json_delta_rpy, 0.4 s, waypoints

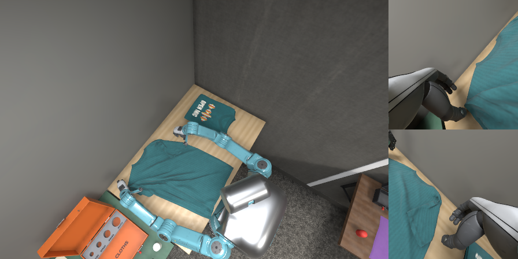R 650 -165 191, -9 0 -100, 100 4 -9, 37, tips 15 21 124, 21 73 125, 5 73 125. L 785 293 60, 14 -2 -99, -98 16 -14, 47, tips 15 -15 125, 21 -77 126, 4 -78 125. Base. Camera 279 187 1385, 25 -34 -91, -83 -56 -2

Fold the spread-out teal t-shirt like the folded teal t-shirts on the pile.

{"right": {"position": {"x": -0.8, "y": 0.2, "z": 7.5}, "index": {"index_x": 0.0, "index_y": -0.1, "index_z": 0.0}}, "left": {"position": {"x": -115.6, "y": 23.3, "z": 57.9}, "rotation": {"roll": 2.0, "pitch": 10.7, "yaw": 2.1}, "thumb": {"thumb_x": -0.1, "thumb_y": -0.5, "thumb_z": 0.0}, "index": {"index_x": 0.0, "index_y": 0.1, "index_z": 0.0}, "middle": {"middle_x": 0.5, "middle_y": 0.2, "middle_z": -0.6}}}
